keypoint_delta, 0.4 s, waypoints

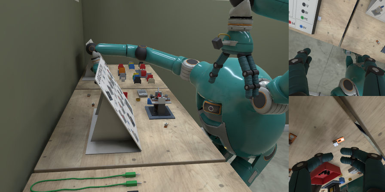R -224 397 1357, 34 94 -7, 60 -16 79, 15, tips 0 -17 129, 12 16 131, -12 15 131. L 246 169 618, 0 100 0, -43 0 90, 126, tips 0 75 145, 12 -74 147, -12 -74 147. Base. Camera 443, 1 32 95, 100 -3 0

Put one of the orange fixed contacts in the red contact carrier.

R501537500497502499503499505t500500500i500501500m500500500 L500500500 B500500500
